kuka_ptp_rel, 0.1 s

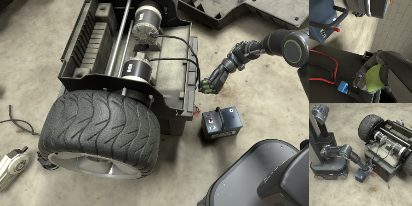R joints 124 17 -9 88 -116 73 -34, 510 -116 254, 65 54 -54, -65 76 -2, 0, tips 15 38 113, 20 56 111, 6 50 62, -12 48 55, -26 45 51. Torso joints 123. Camera 172 295 1119, 42 -23 -88, -63 -77 -10

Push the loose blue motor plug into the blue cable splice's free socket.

; hold
